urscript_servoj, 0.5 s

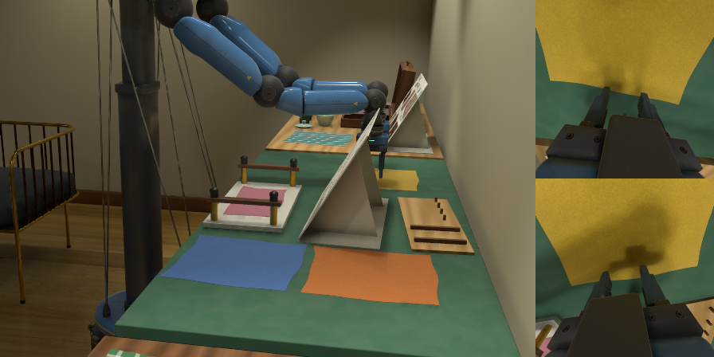R joints -12 44 48 0 -91 -77, 669 -92 841, 2 0 -100, 100 -2 2, 50. L joints -8 43 49 0 -92 -83, 674 131 841, 2 0 -100, -100 2 -2, 50. Torso joints 663. Base. Camera 692 -2071 1338, -17 95 -26, 98 18 2
servoj([-0.2081, 0.7638, 0.8444, -0.0037, -1.5892, -1.3400]) # right
rq_move(119) # right
servoj([-0.1431, 0.7573, 0.8575, -0.0018, -1.5972, -1.4503]) # left
rq_move(119) # left
set_torso([0.663])
set_base([0.000, 0.000, 0.0000])

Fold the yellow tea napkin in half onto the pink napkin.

servoj([-0.1956, 0.8618, 0.6071, -0.0039, -1.4691, -1.3510]) # right
servoj([-0.1492, 0.8684, 0.5954, -0.0016, -1.4634, -1.4451]) # left
set_base([0.000, 0.000, 0.0001])
